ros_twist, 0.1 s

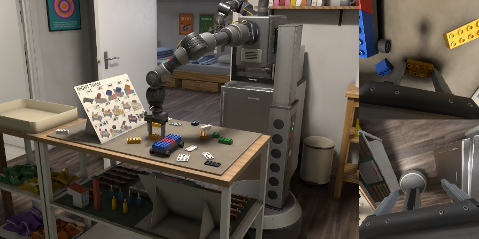R 404 -215 351, 0 0 -100, 0 -100 0, 110. L 333 693 29, 0 0 -100, 100 -1 0, 63. Base. Camera -608 2130 637, 47 -83 -29, -87 -49 0

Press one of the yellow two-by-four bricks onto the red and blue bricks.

right_twist: {linear: {x: 0.000, y: 0.000, z: 0.000}, angular: {x: 0.00, y: 0.00, z: 0.00}}
right_gripper: {position: 0.110}
left_twist: {linear: {x: 0.000, y: 0.000, z: 0.000}, angular: {x: 0.00, y: 0.00, z: 0.00}}
left_gripper: {position: 0.053}
cmd_vel: {linear: {x: 0.000, y: 0.000}, angular: {z: 0.00}}
